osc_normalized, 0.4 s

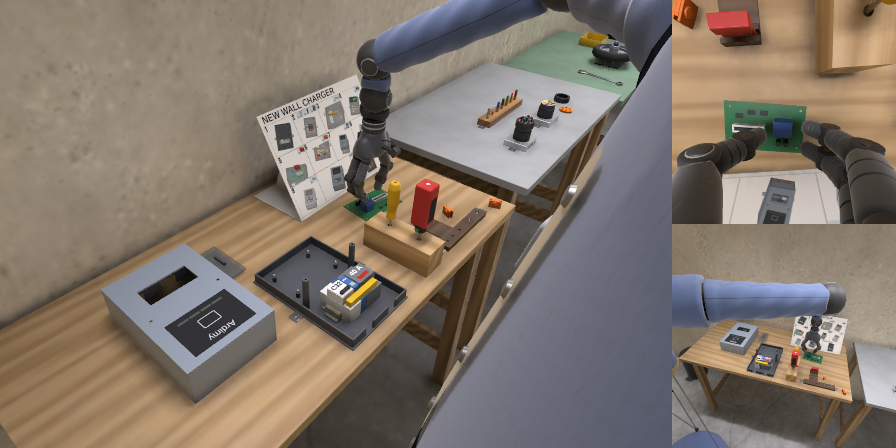R 743 -715 76, 0 0 -100, 14 99 0, 44, tips 0 -34 176, 15 32 178, -15 33 178. Base. Camera 116 215 790, 50 -63 -60, -77 -63 2

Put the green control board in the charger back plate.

[0.031, -0.011, -0.179, 0.002, 0.002, -0.013, 0.42, 0.000, 0.000, 0.000, 0.000, 0.000, 0.000, 0.000, 0.000, 0.000, 0.000, 0.000, 0.000]
